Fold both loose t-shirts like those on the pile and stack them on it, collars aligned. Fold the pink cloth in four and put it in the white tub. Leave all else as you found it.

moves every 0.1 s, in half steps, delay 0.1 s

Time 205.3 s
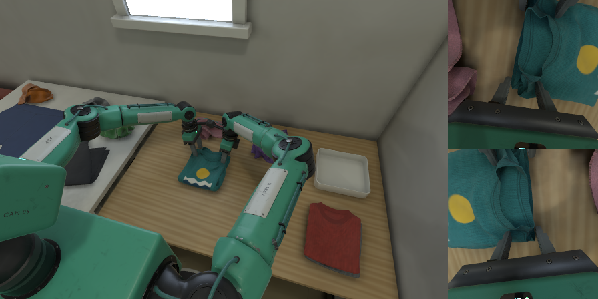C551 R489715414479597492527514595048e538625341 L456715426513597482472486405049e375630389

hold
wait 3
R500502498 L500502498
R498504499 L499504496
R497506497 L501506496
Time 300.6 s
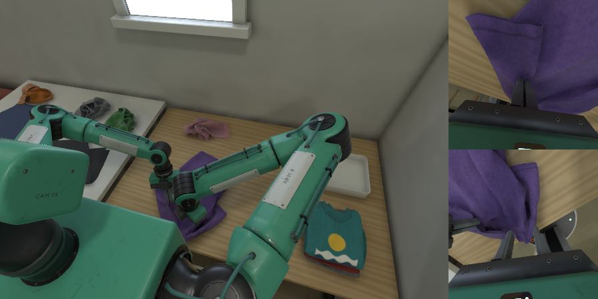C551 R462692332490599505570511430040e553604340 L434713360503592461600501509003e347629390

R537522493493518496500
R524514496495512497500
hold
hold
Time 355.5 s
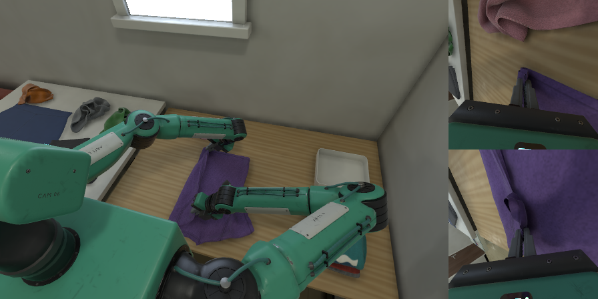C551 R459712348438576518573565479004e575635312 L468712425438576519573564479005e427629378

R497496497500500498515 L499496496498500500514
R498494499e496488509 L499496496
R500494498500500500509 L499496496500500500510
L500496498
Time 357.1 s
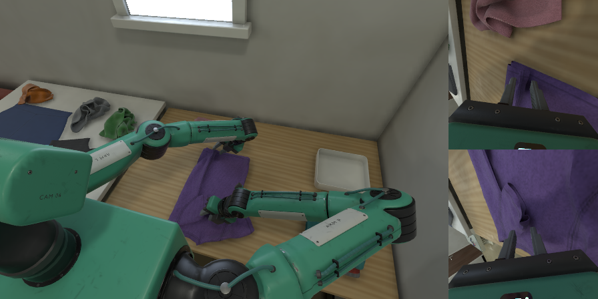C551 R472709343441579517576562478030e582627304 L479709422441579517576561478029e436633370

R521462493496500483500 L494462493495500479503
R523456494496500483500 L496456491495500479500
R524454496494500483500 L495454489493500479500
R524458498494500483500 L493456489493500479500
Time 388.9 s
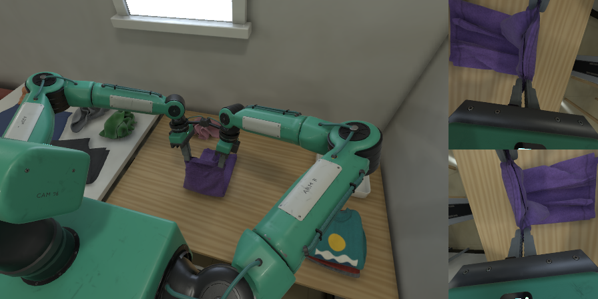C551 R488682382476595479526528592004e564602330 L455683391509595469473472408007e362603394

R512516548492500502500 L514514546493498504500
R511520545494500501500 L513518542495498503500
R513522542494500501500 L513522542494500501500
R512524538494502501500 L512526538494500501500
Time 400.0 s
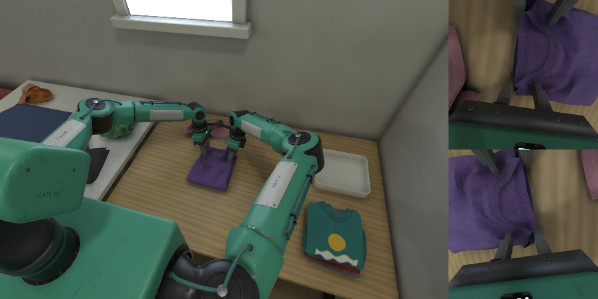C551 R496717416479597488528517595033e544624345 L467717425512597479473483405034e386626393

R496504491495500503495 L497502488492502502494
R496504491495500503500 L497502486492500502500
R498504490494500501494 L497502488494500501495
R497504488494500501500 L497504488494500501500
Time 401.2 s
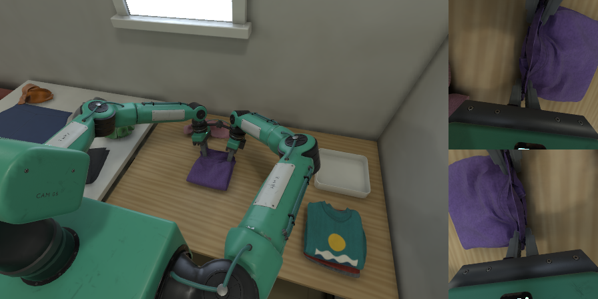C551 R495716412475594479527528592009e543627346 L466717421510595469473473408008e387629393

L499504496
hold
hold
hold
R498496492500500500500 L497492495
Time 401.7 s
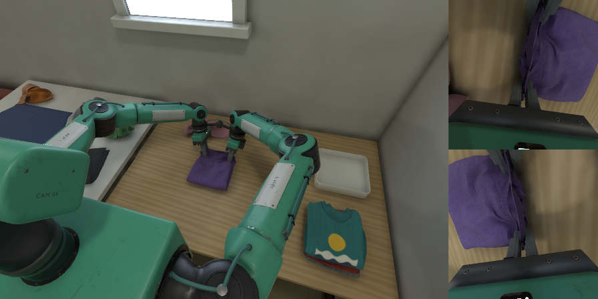C551 R495716412476595479527528592008e543627346 L466717421510594469473472408008e388629392

R498484490 L496482491
R499476488498500500500 L497474488498500500500
R499472488 L497468488496500501500
R497470488496500501500 L495468489
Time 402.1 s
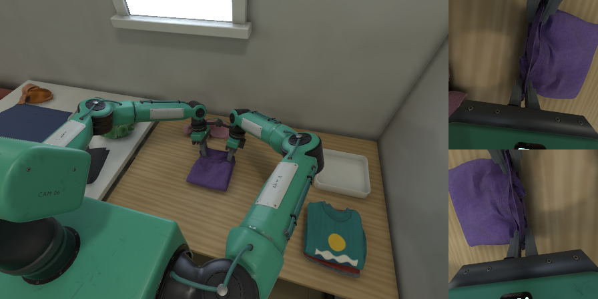C551 R495713411475594478527529592008e545625345 L465713420509594468473471408008e386627393

R497470488 L495468489498500500500
R497470488 L495468487497502503500
R497468488498500500500e502482501 L497468486e500484500
R497468488496500501500 L497468486498500500500e499480502
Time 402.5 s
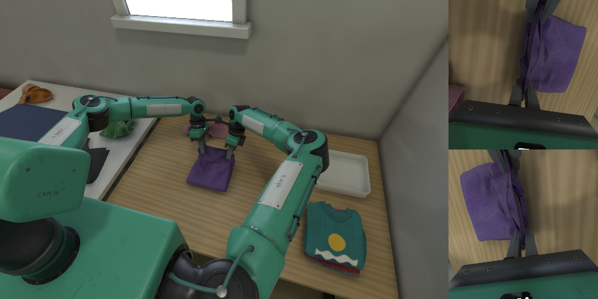C551 R494707409475594476527530592008e547622344 L465707418508594466473469409008e384624394

R497468486496500501500 L495466487498500500500
R497468486496500501500 L494466485496500501500
R497466486 L495466487496500501500
R497466486496498501500 L495466487
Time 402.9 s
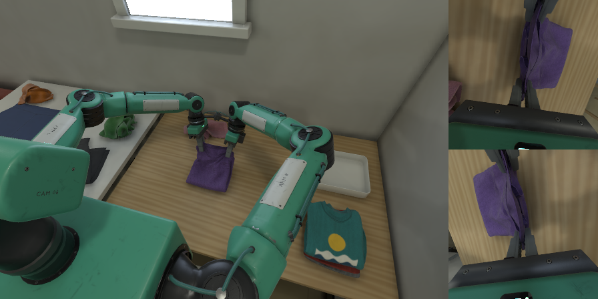C551 R493700406474593474526533591008e549617343 L464700415508593464473467409008e381619394

R497466486 L496466484498500500500
R499464486496498501500 L496464483496498501500
R500462484496496499500 L496462483496496499500
R501460481496496499500e504476499 L499460480496496499500e490480501
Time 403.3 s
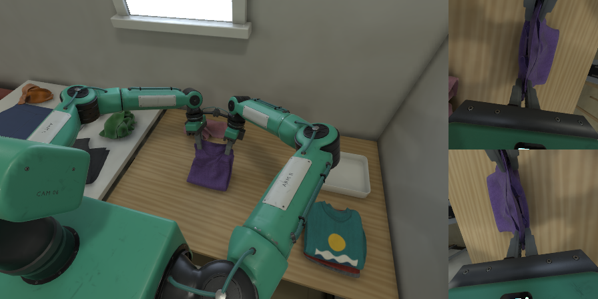C551 R493693404474592472525535590008e551614342 L463693412508592463475465410008e379615395

R501458479498496499500 L503458479496496499500e494476500
R507454478496494499500 L504454476496496499500
R508454475496494499500 L506454474496496499500
R508456475496496499500 L508456475496496499500
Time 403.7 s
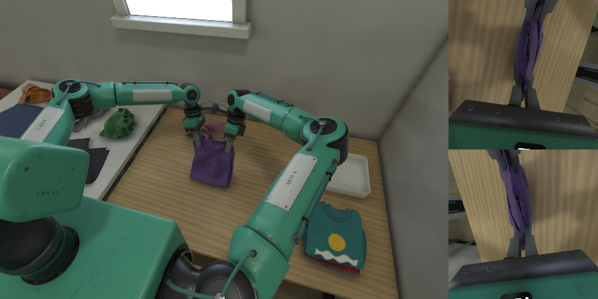C551 R494684400476592468522537590008e553608340 L464684408510591460477463410008e376610395

R511454477496496499500 L510454473496496499500
R513456478496496499500 L510456473496494499500
R513458478496494499500 L512458472496494499500e500480498
R515460478496494499500e506478492 L514460474496496499500
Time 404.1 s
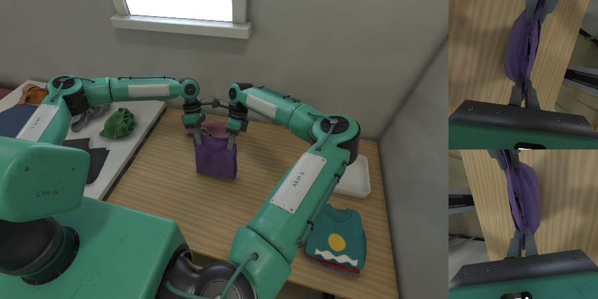C551 R496675395478591465520539590008e556603337 L466674403512590458480461410008e374607395

R518462481496496499500 L516464473496496499500
R518468483496496499500 L516470475496496499500
R517474487496494499500 L514474476496494499500
R520476491497492497500 L517478477498492499500
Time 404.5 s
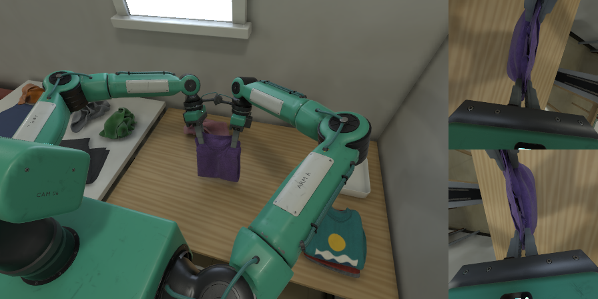C551 R500667391480590462516542589008e559599334 L470667397514589456483458411008e374603395

R520480491497490495500 L517480479497490497500
R522482490497488495500 L519480479497490497500
R526480489497488497500 L522480480497490497500
R528480489499488496500 L525480477497490497500
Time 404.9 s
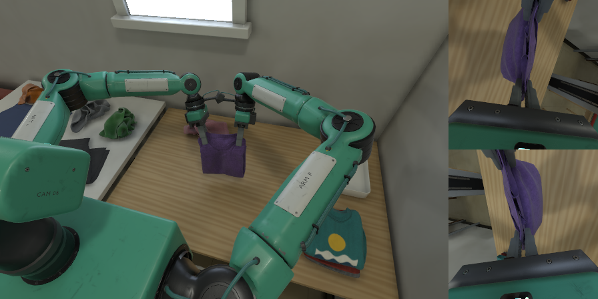C551 R505663390485590459511543590008e560597333 L474663393519588456488457410008e375601395

R530482488499488494500e501486496 L529482476497490497500e514492499
R532482488497488495500e501488496 L531482476499488496500
R534482489497490497500e503490495 L530482478499488496500
R536484489499490496500 L533484477497490497500
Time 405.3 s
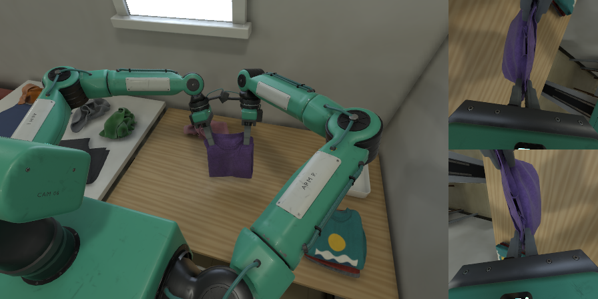C551 R512660387492590456504544590008e561594331 L481659388525586456495456410008e377599394

R536484487499488494500 L535484477497490497500
R538484486497488495500 L539486474497488497500
R540484486497488495500 L539484476497488497500
R544486485499488494500 L541486475499490496500
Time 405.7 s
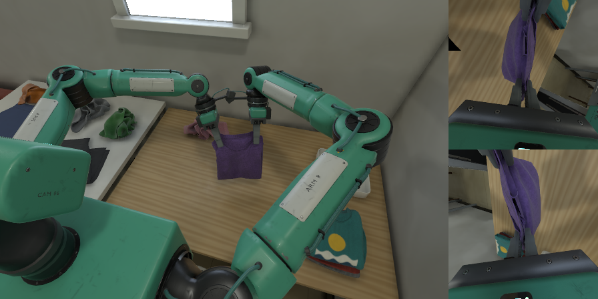C551 R520657385498589454499546589008e563592329 L489657384531585457501454411008e381598394

R544488485499488496500 L543486475499490496500e532494496
R546488484497488497500 L545488474497488497500e536492495
R546490484497488495500 L546490476497488497500
R548490486499488494500e509488485 L547490476499490496500
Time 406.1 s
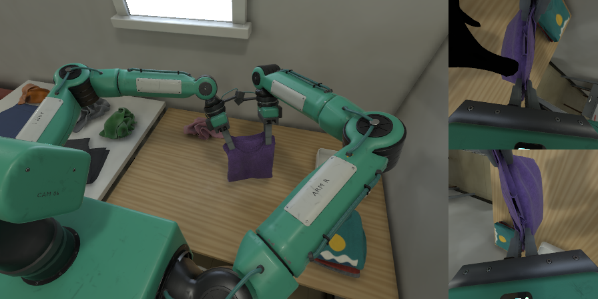C551 R530654382505588453492547588008e567591325 L500654379536583458507453412008e387597393

R550490485499488494500e506478484 L550490477499488496500
R549490483499488494500e504474484 L550492477497488497500
R549494483499488494500e505480486 L552494477497490497500
R552496485497490497500 L554496476497488495500
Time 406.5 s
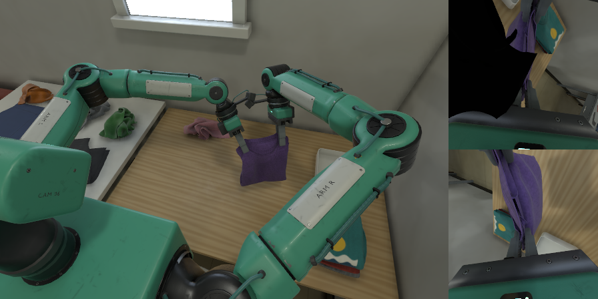C551 R541653379512587453487548586008e569587320 L511653374541582460513451414008e395596391

R550496485497490497500 L550496479499488496500
R530498488499492496500 L531498486
R509496494 L509498496500498498500
hold
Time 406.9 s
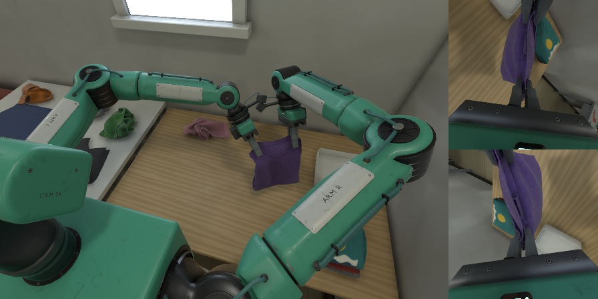C551 R550653376517587453483550585008e572586316 L520652370545581462517451415008e403596389

hold
hold
hold
hold
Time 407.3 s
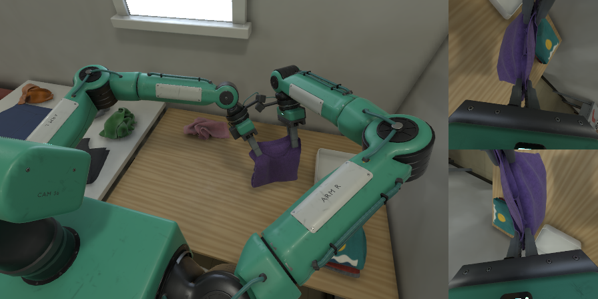C551 R550653376517586453483550585008e572585316 L520653370546580462517450415008e403596389

hold
hold
hold
hold
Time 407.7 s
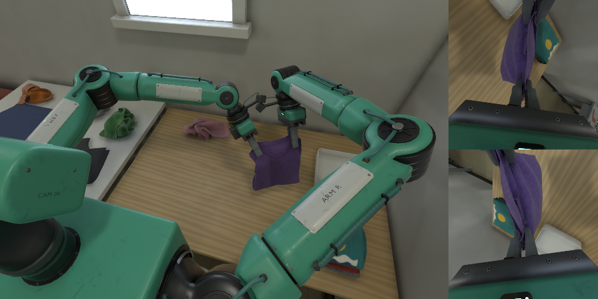C551 R550653376517587453483550585008e572585316 L520653370545580462517450415008e403596389

hold
hold
hold
hold
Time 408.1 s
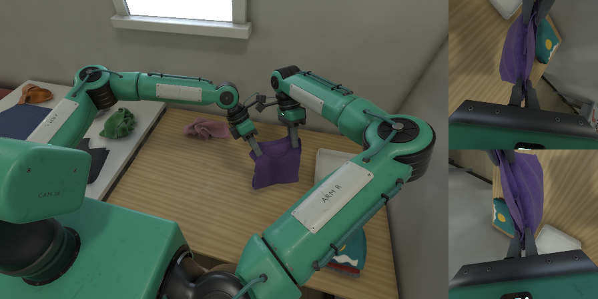C551 R550653376517587453483550585008e572585316 L520653370545580462517450415008e403596389

hold
hold
hold
hold
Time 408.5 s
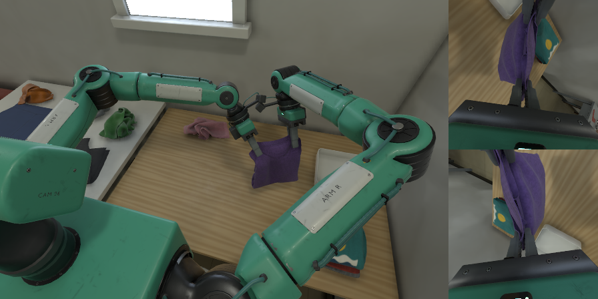C551 R550653376517587453483550585008e572585316 L520653370545580462517450415008e403596389

B500500498
B500500489
B500500475
B500500461
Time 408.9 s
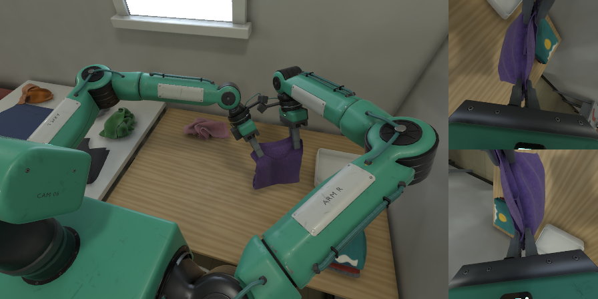C551 R552653374516586452485550585008e572585314 L522653369545580461515450415008e404596390

B500500449
B500500438
B500500431
B500500428
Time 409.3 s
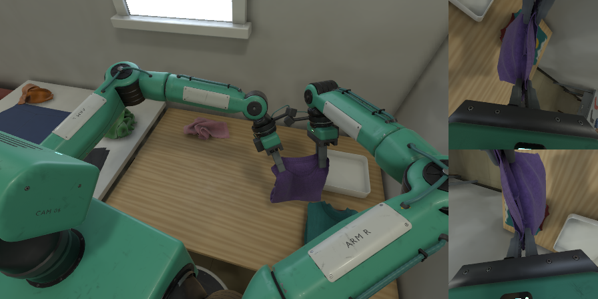C551 R569653352508587450499550587008e579585293 L539653352538580454501450413008e424596392

B500500427
L496496499 B500500430
B500500435
B500500443
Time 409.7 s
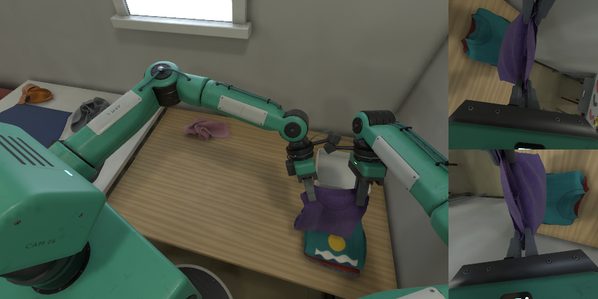C551 R585653320497587450517550585008e582585260 L555652326527580447483450415008e451596390

B500500455
B500500469
B500500484
hold
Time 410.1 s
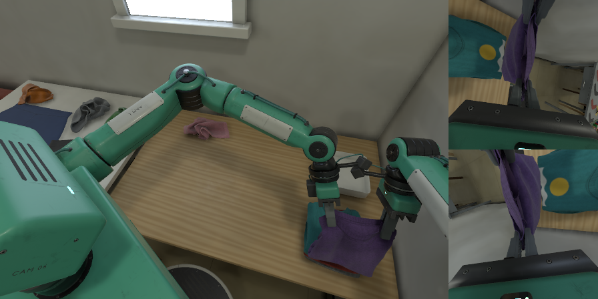C551 R591653300491587451527550583008e580585239 L562652310520581444473450418008e469596385

hold
hold
R500498498500502500500
hold
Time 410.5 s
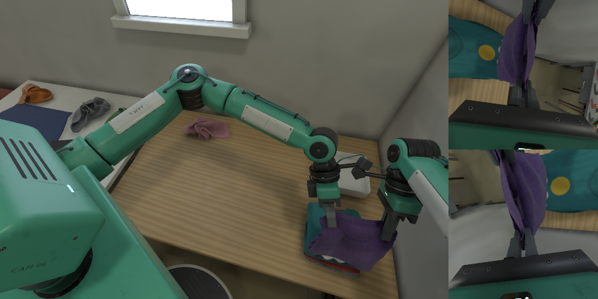C551 R591653300491586451527550582008e580585237 L562652310520580444472450418008e470596385

R498498499
hold
hold
hold
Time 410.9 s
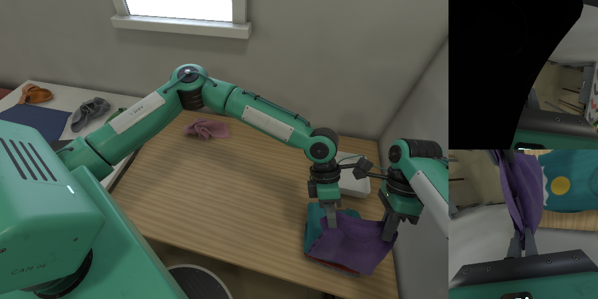C551 R591653300490587451527550582008e580586237 L562652310520580444472450418008e470596385

hold
hold
hold
hold
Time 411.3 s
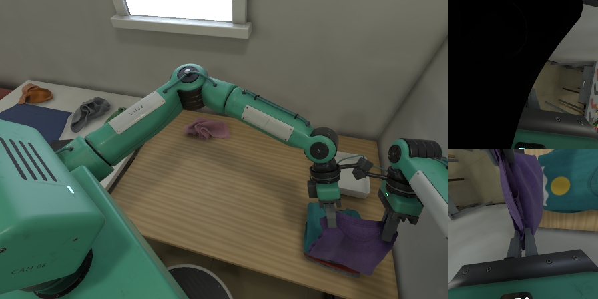C551 R591653300490587451527550582008e580586237 L562652310520580444472450418008e470596385

hold
hold
hold
hold
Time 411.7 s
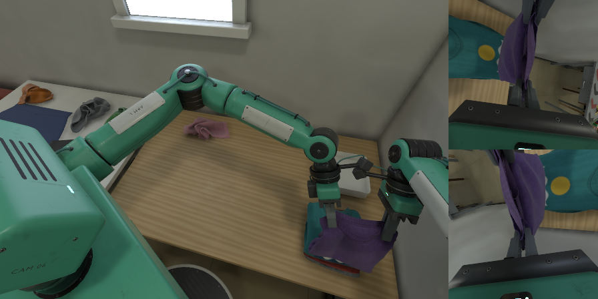C551 R591653300490587451527550582008e580586237 L562652310520580444472450418008e470596385

hold
hold
hold
hold
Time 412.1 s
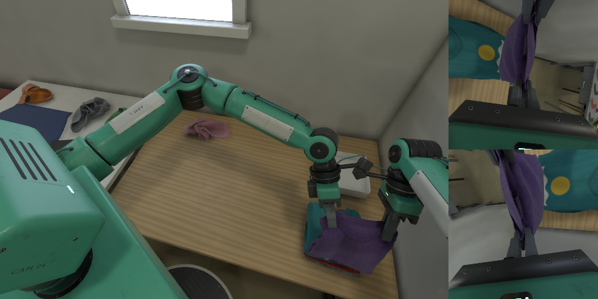C551 R591653300490587451527550582008e580586237 L562652310520580444472450418008e470596385

hold
hold
hold
hold
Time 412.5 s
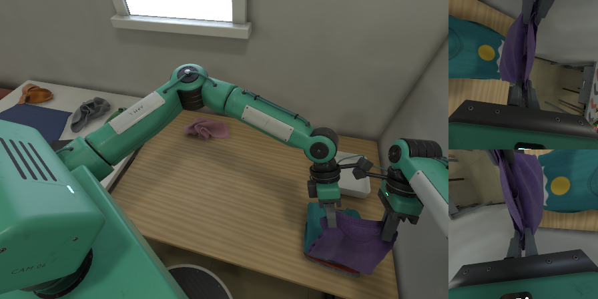C551 R591653300490587451527550582008e580586237 L562652310520580444472450418008e470596385

hold
hold
hold
hold
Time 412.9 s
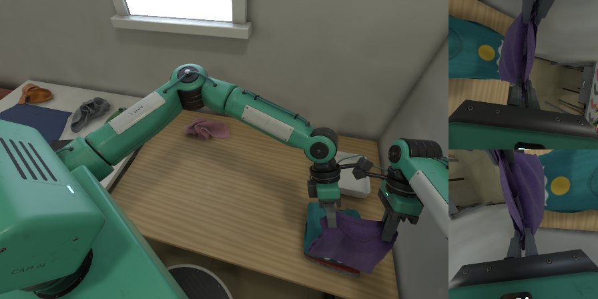C551 R591653300490587451527550582008e580586237 L562652310520580444472450418008e470596385

hold
hold
hold
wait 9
R499506504498500499500 L499506504498500500500
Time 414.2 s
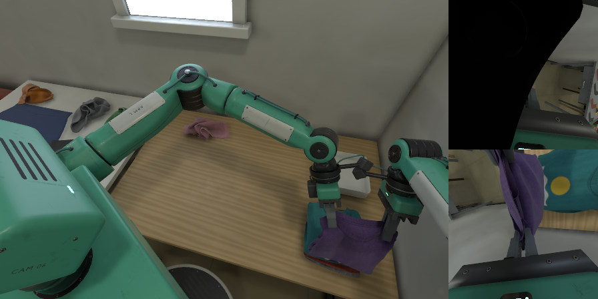C551 R591653300490587451527550582008e580586237 L562652310520580444472450418008e470596385

R500514508 L500514508
R501518512496500501500 L499518513496500501500
R501516512496502501500 L500518515
R501516512 L501518512496502499500
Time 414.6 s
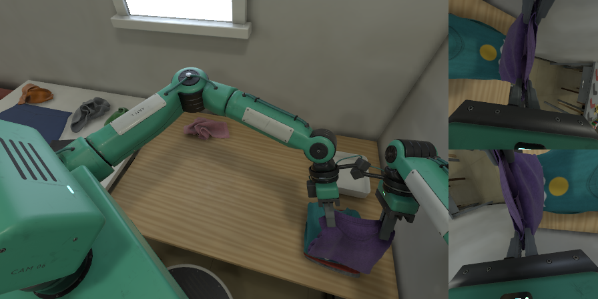C551 R592656302490585449527552581008e580587240 L563656312520580443473448419008e470599386

R501516512496500499500 L501516512496502499500
R501516514 L501516514496500501500
R502516516496500499500 L502516516496500501500
R502516516 L502516518
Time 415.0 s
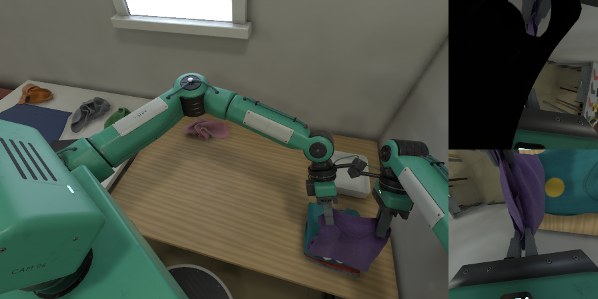C551 R593660305490584447527554580008e580590245 L564660315519578441473446420008e470604387

R502516518 L501516518
R503516520 L503514520
R503516520 L503514522e503508497
R503514522e492510535 L503514522e502510500
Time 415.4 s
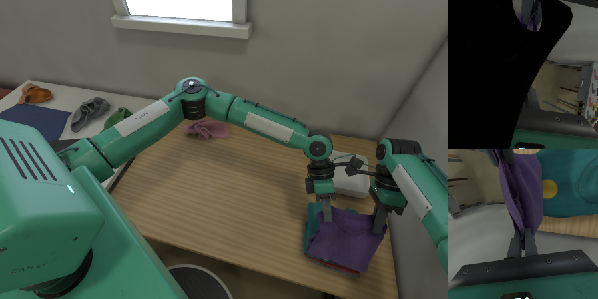C551 R594664309490583446527555579008e580593250 L565664319519578440473445421008e470608387

R504514524 L504514524
R506514523 L504514524
R504518524 L504518524
R506516523 L506516523
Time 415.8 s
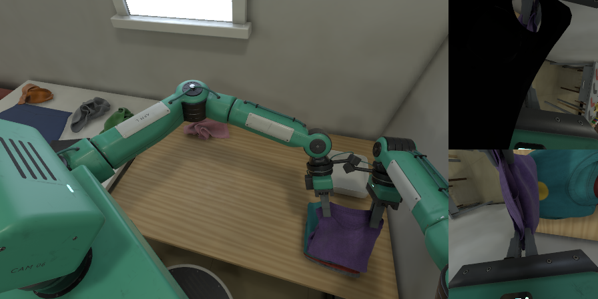C551 R596668314489583446527555579008e579595257 L567668324519578440473445421008e469610387

R503518522 L503518522
R503520520 L503518520
R503518522 L503518520
R503520520 L503520522
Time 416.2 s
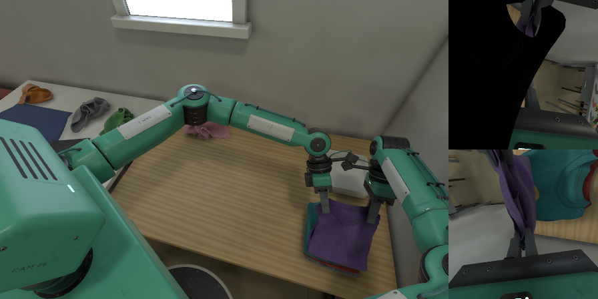C551 R597672319489584446527555579008e577599262 L568672329519578440473445421008e469614387

R503522520 L503522522
R503522520 L503522522
R503524520 L503522520
R503524520 L502524518e504516493
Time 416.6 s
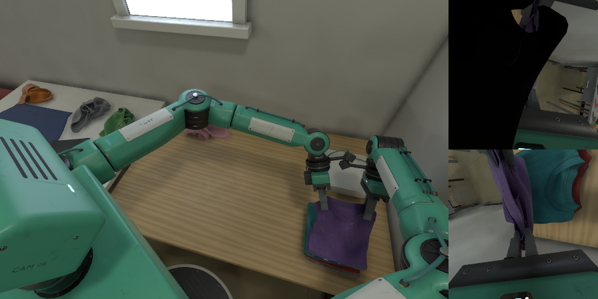C551 R599678324489583446527555579007e575603268 L570678334519578440473445421008e470618387

R502522518e482524535 L502522518e510514489
R502520516e482518535 L502520516
R502520516502500500500 L501520514
R501524512 L501522512
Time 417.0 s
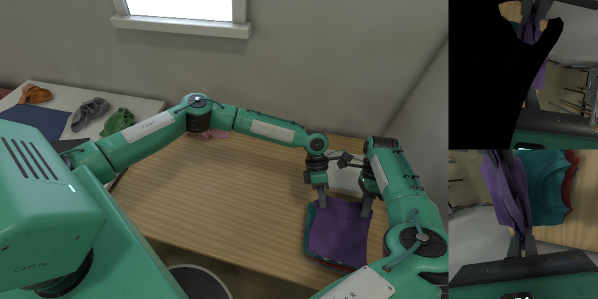C551 R600683328489584446527555579007e573607274 L571683338519578440473446421008e470621386

R502520510 L501520514
R501520510 L501520512
R501520510 L501520512
R501520510 L501520510
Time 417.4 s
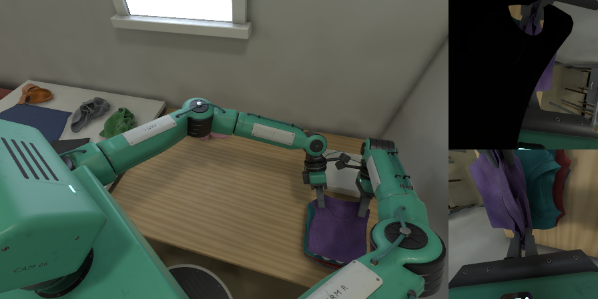C551 R601688330489584446527554580007e571611278 L572688340519578440473445421008e471624385

R501518510 L501518510
R500518508 L500518508
R500518506 L500518506
R500518506 L499518504
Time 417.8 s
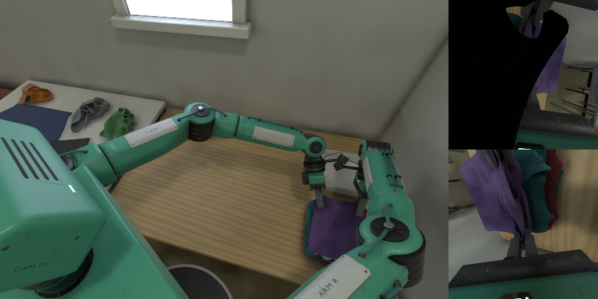C551 R602693333489584446527554580008e568616282 L573693343519578440473445421008e472628383

R499518504 L500516506
L499510504
hold
R497498497
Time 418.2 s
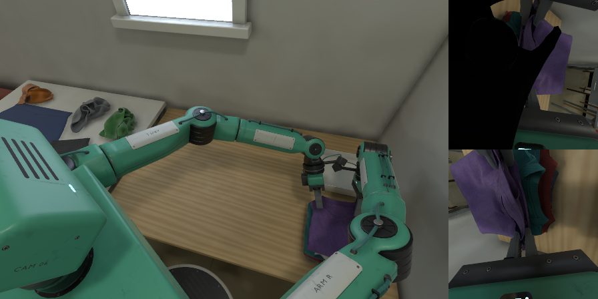C551 R602696334489584446527554580008e566619285 L573696344519578440473446421008e472630382

hold
hold
hold
L496496499
R495496497
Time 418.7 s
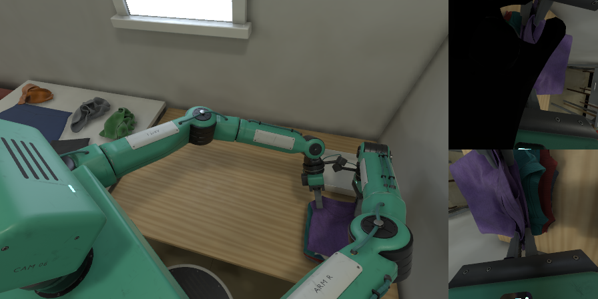C551 R602696334489584446527554580008e566619285 L573696344519578440473446421008e472630382

L496496501
hold
hold
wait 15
R498498499500502500510 L498498499500500498505
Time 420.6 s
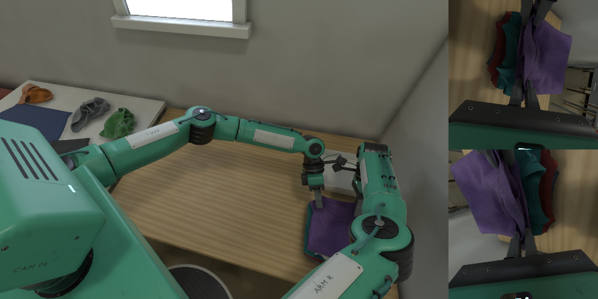C551 R602696334489584446527554580008e566619284 L573696344519578440473446421008e472630382

R498498499500500500512 L498498499500500498513
R496498501500500500500 L496498501
R496496501500500500510 L497498503500500500510
R497498503 L499498502
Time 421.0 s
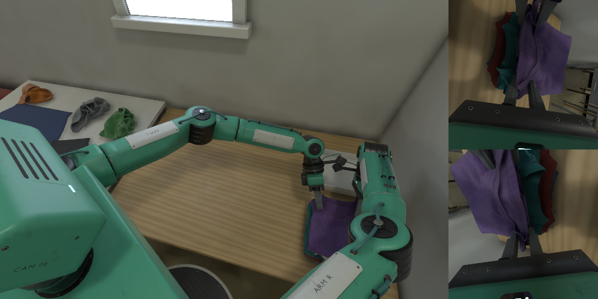C551 R602696334489584446527554579020e566620285 L573696344519578440473446421021e472630382

R499498502 L499498502
R500498506506500499500 L499498504505500497500e507490496
R501498510511500495500 L501500510513500495500e506484499
R501498514515500494500 L502500516515500494500
